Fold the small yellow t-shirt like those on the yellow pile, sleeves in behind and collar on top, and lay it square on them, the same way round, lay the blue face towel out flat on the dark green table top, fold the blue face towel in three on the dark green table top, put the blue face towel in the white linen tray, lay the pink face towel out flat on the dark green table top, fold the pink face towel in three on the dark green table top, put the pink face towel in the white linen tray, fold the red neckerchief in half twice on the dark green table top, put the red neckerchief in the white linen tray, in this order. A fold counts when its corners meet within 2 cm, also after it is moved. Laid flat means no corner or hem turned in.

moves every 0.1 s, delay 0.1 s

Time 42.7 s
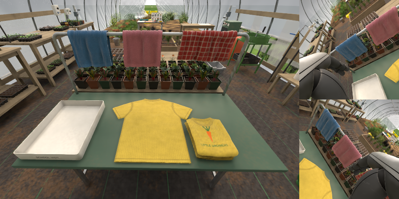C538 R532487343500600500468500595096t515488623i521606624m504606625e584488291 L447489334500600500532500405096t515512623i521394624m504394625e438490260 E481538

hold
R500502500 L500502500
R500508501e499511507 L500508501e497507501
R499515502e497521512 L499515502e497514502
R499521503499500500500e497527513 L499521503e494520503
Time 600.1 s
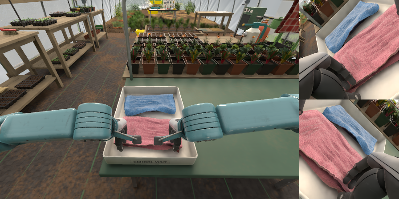C540 R525603309500599487499513599018t515531625i521563625m504564625e599547290 L479603309500599486501486401018t515470625i521437626m504436625e406563286 E500540

R500487499503500500500 L501487498503500500500
R500483501505500500500e500488500 L500483501506500500500
R500480504506500500500e500486500 L500480505507500500500
R500479506507500500500 L500479507507500500500e500481505
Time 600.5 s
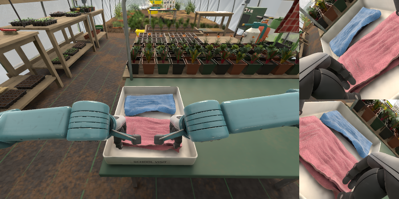C540 R525598309500600492499508600018t515531625i521563625m504564625e599545290 L479598309500600492501492400018t515470625i521437626m504436625e407561287 E500540

R500482507506500500500 L500482507506500501500e500477506
R500486507505500500500 L500485506504500501500e500483504
R500492504 L500491504502500500500e500493501
Le499498500
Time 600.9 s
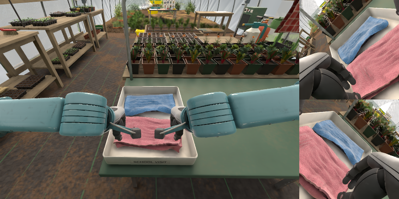C540 R525590312500600500499500600018t515531625i521563625m504564625e599540290 L479590312500600499501499400018t515470625i521437626m504436625e407553289 E500540

R500500500
hold
hold
R499501500498500500500 L500501501498500500500
R497502500494500500500 L499503502495500500500
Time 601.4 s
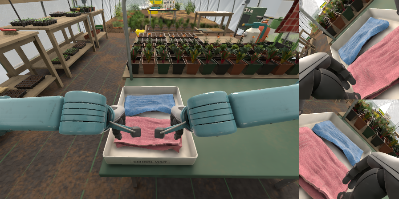C540 R525590312500600500499500600018t515531625i521563625m504564625e599540290 L479590312500600499501499400018t515470625i521437626m504436625e406552289 E500540

R496503501491500500500 L499504503491500500500
R495504501489500500500 L498505504488500499500
R495505501487500500500 L498506504488500499500
R495505501487500500500 L498506505488500500500
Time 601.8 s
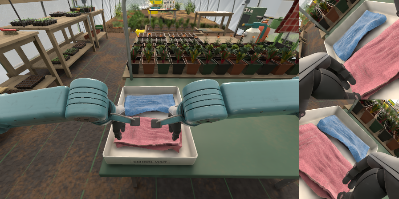C540 R523592312500599486499514599018t515531625i521563625m504564625e598540291 L478592313500599485501485401018t515470625i521437626m504436625e406553288 E500540

R496505501488500500500 L499505504488500500500
R497505501488500500500 L499506504488500500500
R498506501488500500500 L499506504488500500500
R498507502489500500500 L499507504489500500500
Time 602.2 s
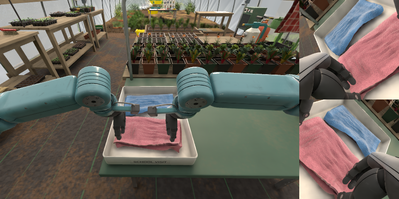C540 R522594311500595467499533595018t515531625i521563625m504564625e595542292 L478594314500595467501467405018t515470625i521437626m504436625e407554289 E500540

R499509502493500500500 L499510503493500500500
R500512502e497503501 L499513502
R500514501 L499514502
R500514502 L500513502
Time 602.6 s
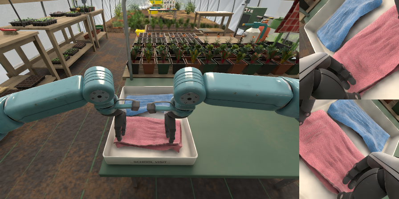C540 R521598312500591459499541591018t515531625i521563625m504564625e594544293 L477599315500591459501459409018t515470625i521437626m504436625e408556289 E500540

R500513501 L500513501
R499512500 L500511500
R500510500 L500508500
R500507500 L500506500
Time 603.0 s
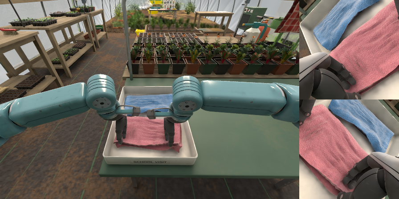C540 R521603312500591459499541591018t515531625i521563625m504564625e593546293 L477604315500591459501459409018t515470625i521437626m504436625e408559288 E500540

R500504500 L500504500
R500502500
R500501502 L500502500m501500501
R500501503
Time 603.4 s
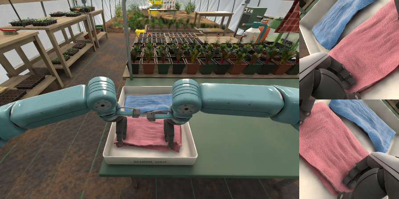C540 R521605312500591460499540591017t515531625i521563625m504563625e593548293 L477605315500591460501460409018t515470625i521437626m504437625e408559288 E500540

R499501505
R499501506 Li500499500
R499501506 Li500498499
R500500506 L500501501
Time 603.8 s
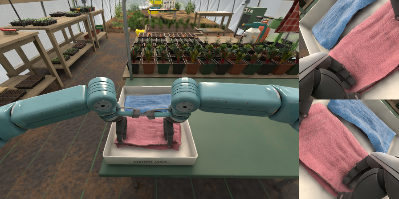C540 R521605314500591460499540591017t515531625i521562625m504563625e593548293 L477605315500592460501460408017t515470625i521438625m505437625e408560288 E500540

R500500506i500502501
R499501505 Lm499499501
R499501504m500502501 Li500498501
R500500504m500502500
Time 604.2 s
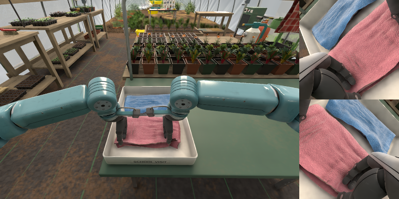C540 R520605317500591460499540591017t515530625i521563626m504563625e592548293 L477605315500591460501460409017t515470625i521437624m504438625e408560288 E500540

Lm500498500
Li500498501
R500501500i501502500m500502501
hold
Lm500498501
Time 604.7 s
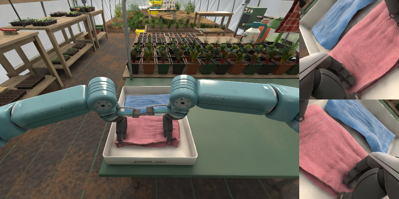C540 R521605317500591460499540591018t515530625i521563626m504564625e592548293 L477605315500591460501460409018t515470625i521437625m504437625e408560288 E500540

R500498500500500499500i500501500
R500495500
R500493501499500500500 L500501500501500500500m500498501
R502492501498500500500m500499500 L500501500502500500500
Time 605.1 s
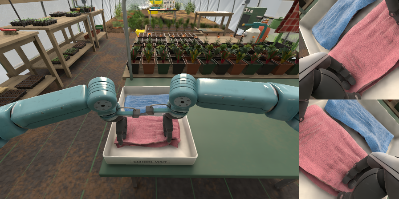C540 R521604317501591460499540591019t515530625i522564626m504565626e591547293 L477605315500592460501460408018t515470625i521437625m504437625e408560288 E500540

R505494501497500500500i500499500 L500502499503500500500i501498501
R508496502497500500500 L500502499504500500500
R509499502497500500500 L500501499504500500500m500498501
R509502502 L500501499504500500500e496497498
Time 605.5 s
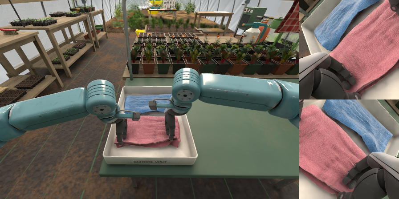C540 R523601318501590456499544590018t515531625i522564626m504564626e592546293 L477605315500594465501465406018t515470625i522437626m504437625e408560288 E500540

R507505501499500500500 L500502499505500500500
R504507500 L500502499505500500500i500498500
R502508501 L500502499504500500500m500498500
R500507501 L500502499503500500500
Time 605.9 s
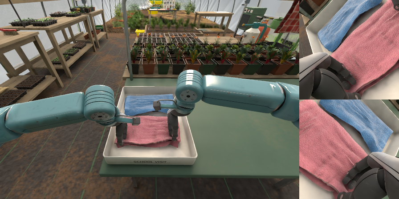C540 R525604318501589455499545589018t515530625i522563626m504564626e595547292 L477606315500596471501471404018t515470625i522437625m504437626e406560287 E500540

R500505500 L499501500502500500500
R500504500 L499501500501500500500i499498501
L500501500501500500500
Ri499501500
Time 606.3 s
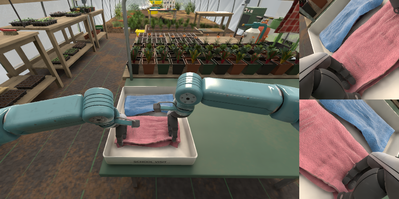C540 R526605318501589455499545589017t515531625i521562625m504563625e595548292 L477606315500597474501474403018t515470625i521436626m504436625e406560287 E500540

Lm500498501
Li500499500
Rt500498499i500504500m500504500 Lt500496500i500504500m500501501
R500501498501500500500i500505500m500505500 L499502502i500505500m500504501
R500501497503500500500t500498500i500505501m500506501 L499503503t500497499i500503499m500501500
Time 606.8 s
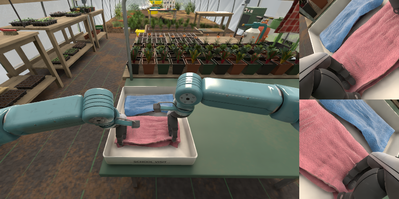C540 R526605318501589455499545589018t515530624i521563625m504563625e595548292 L478606315501597475501475403016t515468625i521438626m504437625e406560287 E500540

R501502497506500500500i500505501 L500503502t501491497i500506498m500503499
R501502497508500500500 L500503501499500500500t500499500i500501500m500502500
R501502497510500500500i501504501e507497497 L500502501498500500500t500498500i500501500m500501500
R501502497511500500500 L500501501497500500500t500496499i500502499m500501500
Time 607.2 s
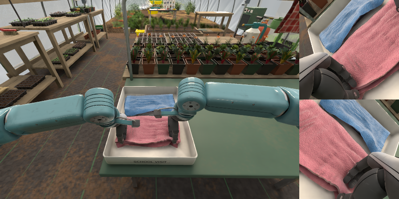C540 R526606317500593464499536593022t515528624i521566625m504566625e596548291 L477607316501597474501474403007t515464624i521443625m504441625e406560287 E500540

R501503497511500500500m499503501 L500501501493500500500t501491497i500505498m500502499
R501503498510500500500 L500501502488500500500t501494498i500503499
R501503499508500500500 L500501504485500500500t500498499i500501500m500501500
R501503499507500500500i500502500m500502501 L500501504484500500500t500499500
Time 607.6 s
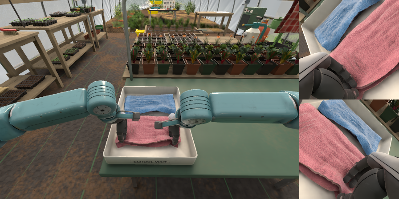C540 R526606317500598479499521598023t515528624i521567626m504567625e599548290 L477606317501593462501462407002t515461623i521445624m504443624e408560288 E500540

R501503498507500500500 L500501503485500500500
R501503498506500500500 L500501502487500500500t500499500i500499500m500499500
R500503499504501500500 L500501502491500500500t500499500i500499501m500499501
R500502500503501500500i500501501m500501501 L500501501494500500500t500501500
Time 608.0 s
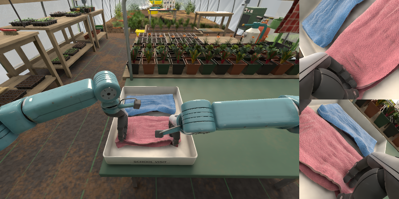C540 R526607316500599489499511599023t515528624i521567625m504567625e599549290 L477606317500583444501444417002t515462623i521445624m504443624e412559290 E500540

R500502500 Li500499501m500498501
Lm500499501
Lt500501501
hold
Rt500503500i500497500m500498500 Lt500498500i500501500m500499500
R501502501t500505500i500494500m500495500 L500502499504500500500t501487496i500507498m500503499
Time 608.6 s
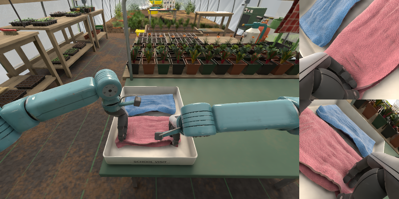C540 R526607316500600491499509600023t515528624i521566626m504566625e599549290 L477606317501581441501441419005t515464624i521445625m504443625e413559291 E500540

R501502502i500494500m500495500 L500503499509500500500t503477490i499514494m500507497
R500502502t500505500i500495500m500495500 L500503498512500500500t504471486i499518491m500509496
R500502502t500507498i500494498m500498499 L500502498513500500500i499518491
R500503502500499499500t502518494i499488496m500495498 L500502499512500500500t505478489
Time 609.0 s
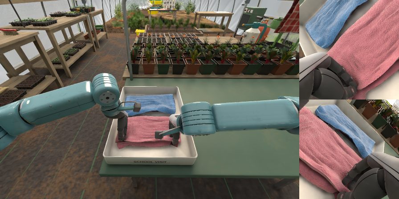C540 R526607317500600491499509600014t515532625i521560626m504561625e599549289 L477607317500588453501453412000t513453621i520449624m504448623e411560289 E500540

R500503502t502523491i499485494m500493497 L500502500510500500500t506479489
Rt502516494i499489496m500495498 L499502501507500500500t506478489
Rt501512496i499491497m500497499 L499501501504500500500i500517492m501506498
Rt501510497i499493498m501499500
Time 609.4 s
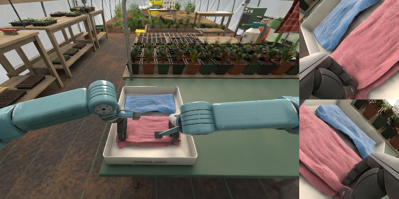C540 R526607318501600491498509600003t515538623i521556624m504557623e599549290 L477607318500594465501465406000t512453621i519449624m504448623e408560288 E500540

Rt501508497i500494498
Rt501507498i500495498 Lt506478489i498517492m501507497
Rt501505499i500496499m500500501
Rt500504499i500497499
Rt500503499m500501500 Lt505478488
Rt500502500i500498500 Li497517491m500507496
Rt500501500m500501501
Rt500501500i500499500
Rt500501500
hold
Rt500501500 L500500500501500500500
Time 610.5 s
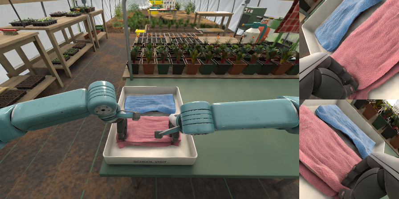C540 R526607318501600491499509600005t515536624i521557625m504557625e599549290 L477607318501594466501466406000t513451621i521450624m504449623e408560288 E500540

L500498499502500500500e499496501
Rt500501500 L501496499504500500500e498495501
Rt499500500 L501495498505500500500
L502495496507500501500
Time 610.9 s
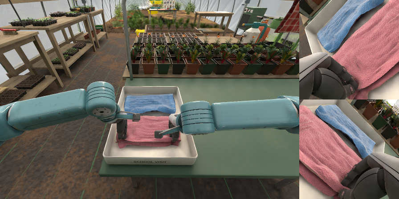C540 R526606318501600491499509600005t515536624i521556625m504557625e599549290 L478605317501595470501470405000t513451621i521450624m503449623e407559288 E500540

L502496495508500501500
L503497494509500500500
L503498494508500500500
L504499493508500500500
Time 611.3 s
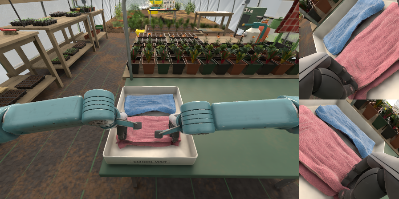C540 R526606318501600491499509600006t515536624i521556625m504557625e599549290 L479604315500598482501482402000t513451621i521450624m503449623e406559287 E500540

L504500493509500500500
L503501493509500500500
L502502494508500500500
L502502495506500500500
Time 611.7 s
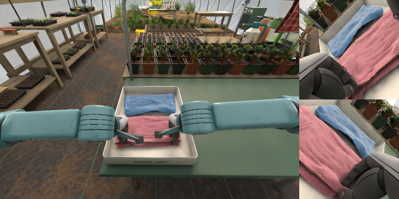C540 R526606318501600491499509600006t515536624i521556625m504557625e599549290 L480604313500600494501494400000t513451621i521450624m503449623e407560287 E500540

L502501497504500500500
L501501499
hold
hold
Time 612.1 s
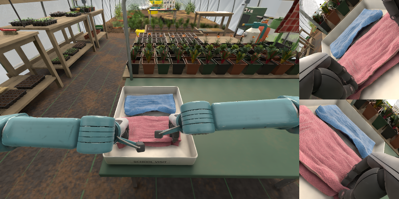C540 R526606318501600491499509600006t515536624i521556625m504557625e599549290 L480604312500600500501500400000t513451621i521450624m503449623e407561287 E500540

R500500500 L500500500
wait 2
Rt500501500
hold
Lt506480490i498516492m501506497
L500497501499501500500t504492496i499507496m501500499
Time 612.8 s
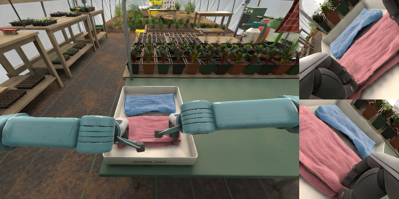C540 R526606318501600491499509600006t515536624i521556625m504558625e599549290 L480604312500600499501499400000t513451621i521450624m503449624e407561287 E500540

L500495501497502500500t503511502i500492500m500491501
L501492502496503500500t502522504i501485502m500489501
L502491503494504500500t501521503i500487501
L503492504493505499500t500514502i499491501m500491501
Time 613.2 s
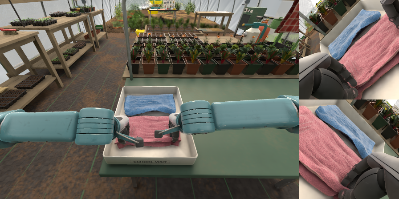C540 R526606318501600491499509600006t515536624i521556625m504558625e599549290 L481602312500600495498495400010t515464624i522439625m504440624e407560287 E500540

L503495506492507498500
L503497508492508499500
L504498509493508499500
L504501508494507498500
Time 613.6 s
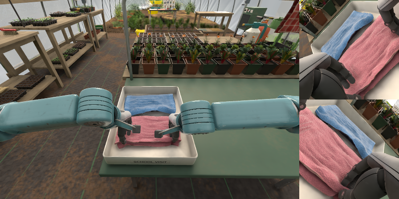C540 R526606318501600491499509600006t515536624i521556625m504558625e599549290 L482600315500599483487483402025t515473624i521434626m504433625e406557288 E500540

L503504506495506498500
L501508504496504499500
L501510503498503500500
L501510501
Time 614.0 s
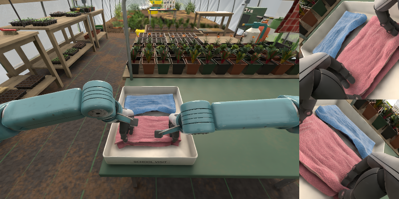C540 R526606318501600491499509600006t515536624i521556625m504558625e599549290 L483602317500597476479477405025t515474625i521434626m504433625e407558288 E500540

L500509500
L500507500
L500504500
L500502500
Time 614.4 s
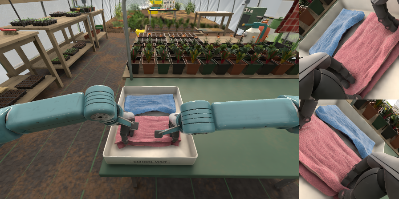C540 R526606318501600491499509600006t515536624i521556625m504558625e599549290 L483605317500597476478477405025t515474625i521434626m504433625e407560287 E500540

hold
Lm501500500
hold
L500501500i501499500
L500502499501500500500
L500503499503500500500
L500504499504500500500
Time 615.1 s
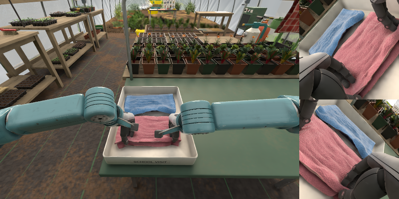C540 R526606318501600491498509600006t515536624i521556625m504558625e599549290 L483606317500597478478478405025t515474625i522433625m505433625e406560287 E500540

L500504499504500500500i500499500m500499501
L500503499503500500500
Lm499499501
L500501500m499498501
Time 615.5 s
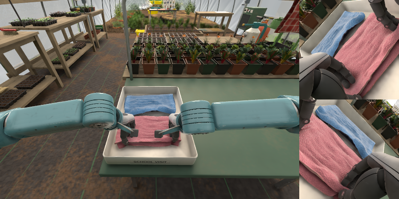C540 R526606318501600491499509600006t515536624i521557625m504558625e599549290 L483606317500599483478484404025t515474625i522434625m505434625e406561286 E500540

hold
L500502500
Li499498501
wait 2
Lt500498500i501500500m500500501
L500502501t500494500i501505500m500505500
L500502502
L500502503498500500500t500495500i500505500m500506500
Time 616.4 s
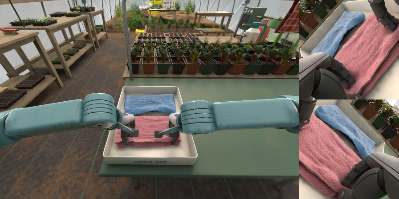C540 R526606318501600491499509600006t515536624i521557625m504558625e599549290 L483606317500599483478484404019t515471625i521436626m504436625e406561286 E500540

L500502504496500500500t500495500i500506500m500505500
L500502504494500500500t500494500i500505500m500505500
L501503504493500500500t500494500i500505500m500505500
L501503504492500500500t500492499i500506500m500505500
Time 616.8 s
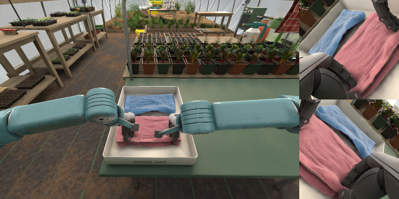C540 R526606318501600491499509600006t515536624i521557625m504558625e599549290 L484606318500597478478478405010t515467625i521443626m504442625e407561287 E500540

L500503505491500500500t500492499i500506500m500505500
L500504505490500500500t500492499i500506500m500505500
L500504504490500500500t499496499i500507499m500505500
L500503503493500500500m500506500
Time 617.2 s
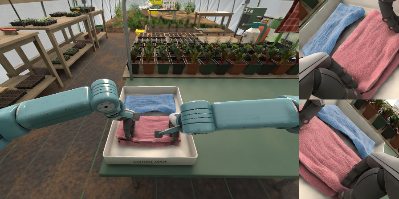C540 R526606318501600491499509600006t515536624i521557625m504558625e599549290 L484607320501594465478466408003t516466626i521448626m504447626e409561289 E500540

Lt499491498m500502500
L499503500t501477493i498511496m501504497
Lt503465486i497518492m501507495
L499502500t504459481i497523488m501510493
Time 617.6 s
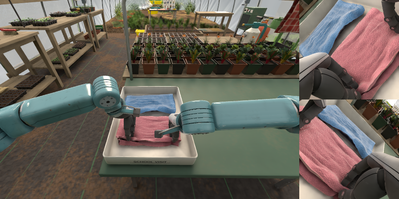C540 R526606318501600491498509600006t515536624i521557625m504558625e599549290 L484607320501592461478462410002t516466626i521450626m504449625e411560289 E500540

Lm501510494
hold
Li497523488
hold
Lm499511494
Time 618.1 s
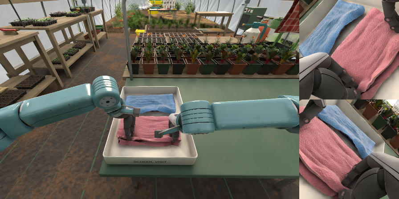C540 R526606318501600491498509600006t515536624i521557625m504558625e599549290 L484607320501592461478462410000t516465626i521450626m506449625e410560289 E500540

hold
hold
hold
hold
L500500500501500500500
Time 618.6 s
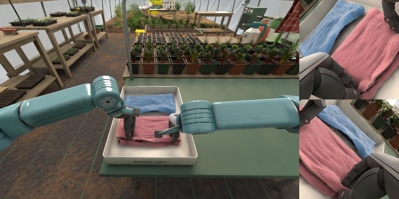C540 R526606318501600491498509600006t515536624i521557625m504558625e599549290 L484607320501592461478462410000t516465626i522450626m503449625e410560289 E500540

L500498499502500500500
L500497498504500501500
L501495497506500501500
L502494497508500500500
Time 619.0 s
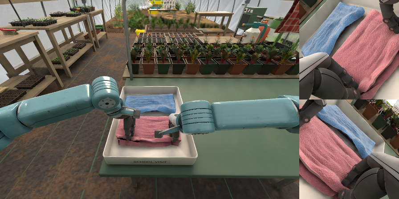C540 R526606318501600491498509600006t515536624i521557625m504558625e599549290 L484606320500594466478466408000t516465626i522450626m503449625e410560289 E500540

L502494496510500500500
L503495495510500500500
L504497494510500500500
L504499494510500500500
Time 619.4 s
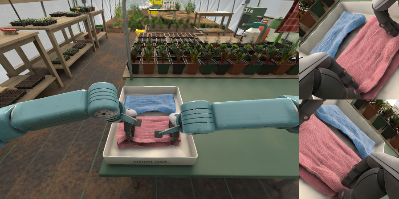C540 R526606318501600491498509600006t515536624i521557625m504558625e599549290 L485603318500598479478480405000t515464626i522449626m502449625e409560288 E500540

L504500494510500500500
L503501494509500500500
L503503494508500500500
L502503496507500500500
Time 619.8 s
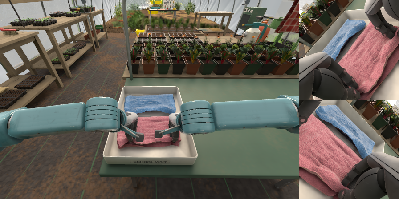C540 R526606318501600491498509600006t515536624i521557625m504558625e599549290 L487603316500600493478494403000t515464626i522449626m502449625e408561288 E500540

L502502497505500500500
L501501499
hold
hold
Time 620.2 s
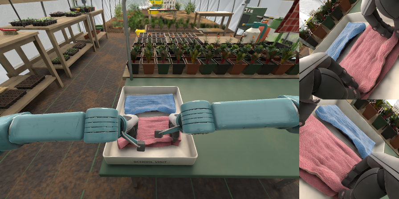C540 R526606318501600491498509600006t515536624i521557625m504558625e599549290 L487604316500600499479499402000t515464626i522449626m502449625e409563287 E500540

R500501499i499500500m500501500 L500500499t503465484i497521490m502509495
R500501498500501501500t500498500i500503500m500503500 L499500498501500501500t502481492i499507496m502500497
R500501498t500495500i500506500m500505500 L499500498t500499497i499491500m502491499
R501501497t500494500i500506500m500505501 L500500497500500500500t500506499i499488500m501489500
R500501497t500495500i500506500m500505501 L499501497t499508500i499487500m501490501
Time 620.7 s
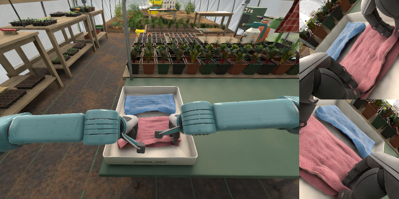C540 R526606317500600491499509600012t515533624i521560625m504561625e599549289 L487604315499600500479500402004t516463624i521445626m504443624e409563287 E500540

R500500497t500496500 L499501496m500494501
R500498498t500499500i500504501m500503501 L499499496t500503500i500497500m500498500
R500496500 L499498497i500501500
R500494500m499501500 L499495498m500501500
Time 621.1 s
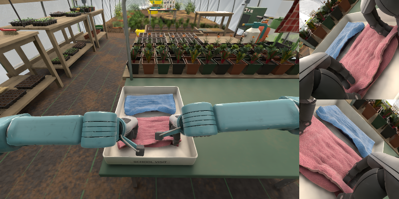C540 R526605316500600491499509600021t515529624i521565625m504565626e600549289 L487604313500600500478500402021t515471625i521435626m504435625e408563287 E500540

R500490500i499500500 L499491498e500492502
R500485498501500500500t500501500i500498500m500499500 L499486497500498500500
R499481497502500500500 L498483497500496500500
R498478494503500500500 L495480497500493500500
